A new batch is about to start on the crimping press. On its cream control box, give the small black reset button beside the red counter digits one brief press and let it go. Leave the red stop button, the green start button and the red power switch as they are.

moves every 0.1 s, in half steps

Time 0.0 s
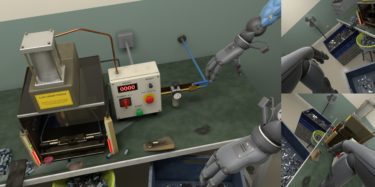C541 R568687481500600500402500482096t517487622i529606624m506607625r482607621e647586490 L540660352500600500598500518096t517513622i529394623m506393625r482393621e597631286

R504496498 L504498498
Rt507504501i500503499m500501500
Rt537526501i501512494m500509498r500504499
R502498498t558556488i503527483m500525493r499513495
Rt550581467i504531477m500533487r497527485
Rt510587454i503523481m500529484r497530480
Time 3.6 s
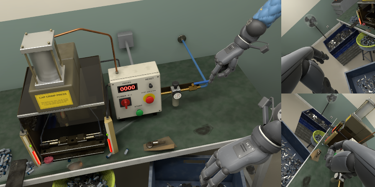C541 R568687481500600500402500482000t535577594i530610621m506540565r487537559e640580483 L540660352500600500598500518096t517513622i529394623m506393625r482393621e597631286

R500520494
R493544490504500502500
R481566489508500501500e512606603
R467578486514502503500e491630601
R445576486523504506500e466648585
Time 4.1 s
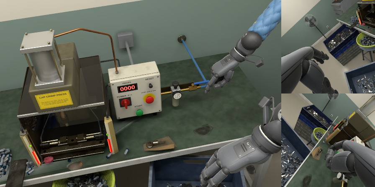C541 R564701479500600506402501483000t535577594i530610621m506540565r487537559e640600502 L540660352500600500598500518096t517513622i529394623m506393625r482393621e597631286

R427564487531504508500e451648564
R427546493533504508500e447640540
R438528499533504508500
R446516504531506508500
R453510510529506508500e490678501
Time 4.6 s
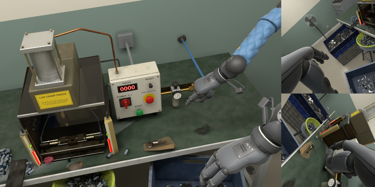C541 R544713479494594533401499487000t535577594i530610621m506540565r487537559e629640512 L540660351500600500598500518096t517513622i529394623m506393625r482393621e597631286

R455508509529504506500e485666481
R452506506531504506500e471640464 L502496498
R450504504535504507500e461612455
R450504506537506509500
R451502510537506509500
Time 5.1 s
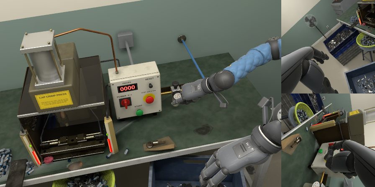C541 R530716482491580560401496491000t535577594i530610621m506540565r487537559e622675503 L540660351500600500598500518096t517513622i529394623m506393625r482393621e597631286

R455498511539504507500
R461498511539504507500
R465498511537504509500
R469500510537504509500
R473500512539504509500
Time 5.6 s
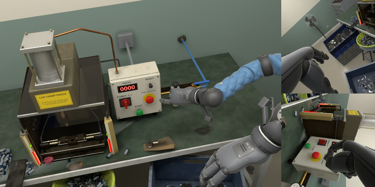C541 R519715486489553584401491493000t535577594i530610621m506540565r487537559e612685492 L540660352500600500598500518096t517513622i529394623m506393625r482393621e597631286

R475500514539506507500
R479500514537506507500
R483500515537504507500
R487502515535504507500 L504498498
R491502515533504508500
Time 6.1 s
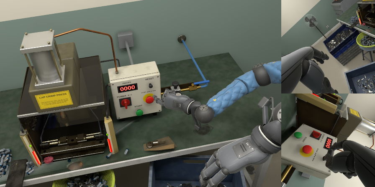C541 R513715491492521598401486495000t535577594i530610621m506540565r487537559e607690484 L540660352500600500598500518096t517513622i529394623m506393625r482393621e597631286

R495502512527504506500
R499500508520502505500
R500498504514500503500
R502498502
hold
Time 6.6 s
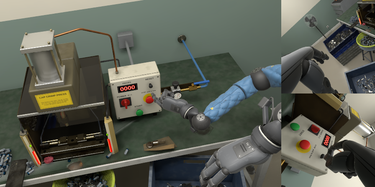C541 R511716494493503600402483494000t535577594i530610621m506540565r487537559e605692481 L540660352500600500598500518096t517513622i529394623m506393625r482393621e597631286

hold
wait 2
R506494498
R506492498
hold
hold
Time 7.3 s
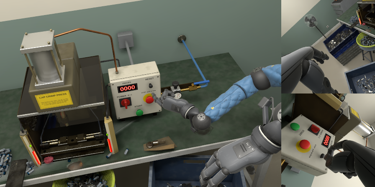C541 R512715494493504600402483494000t535577594i530610621m506540565r487537559e606692481 L540660352500600500598500518096t517513622i529394623m506393625r482393621e597631286

R502496500
R501496514
R500496532
R497496542
R497496544e497486512
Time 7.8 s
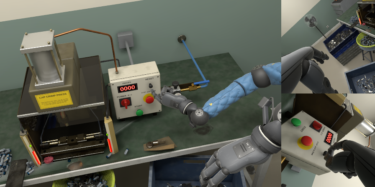C541 R511715500493504600402483494000t535577594i530610621m506540565r487537559e606691483 L540660352500600500598500518096t517513622i529394623m506393625r482393621e597631286

R499496542
R503496536
R504496532
R504496532i500499500
R504496532
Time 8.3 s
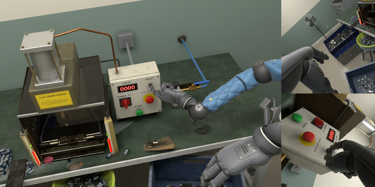C541 R511715507489504599402483490000t535577594i530612620m506540565r487537559e608688487 L540660351500600500598500518096t517513622i529394623m506393625r482393621e597631286

R502496526
R500496506i500497501
R501496482i500497501
R504496452i500496502
R511494429
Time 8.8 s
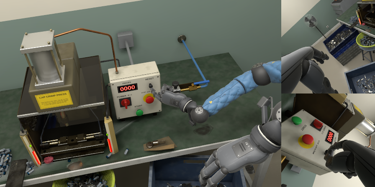C541 R511716501492504600402483493000t535577594i529609621m506540565r487537559e607690485 L540660352500600499598500518096t517513622i529394623m506393625r482393621e597631287

R515494409i500500501
R519494400i500501500e481522459
R517496404i500501499e481520457
R516496415e481520457 L502498500
R513498433
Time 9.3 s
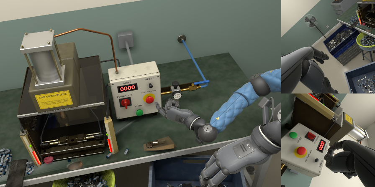C541 R515715476493504600402483493000t535577594i529610621m506540565r487537559e604695475 L540660352500600500598500518096t517513622i529394623m506393625r482393621e597631286

R511496453
R506496475
R503496492
hold
hold
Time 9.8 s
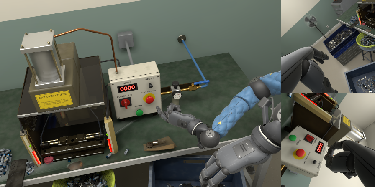C541 R516715472493504600402483494000t535577594i530610620m506540565r487537559e603697472 L540660352500600500598500518096t517513622i529394623m506393625r482393621e597631286

hold
hold
hold
hold
R504496498
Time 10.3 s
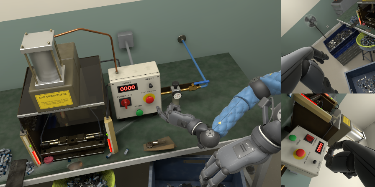C541 R516715472493504600402483494000t535577594i530610620m506540565r487537559e603697472 L540660352500600500598500518096t517513622i529394623m506393625r482393621e597631286

done
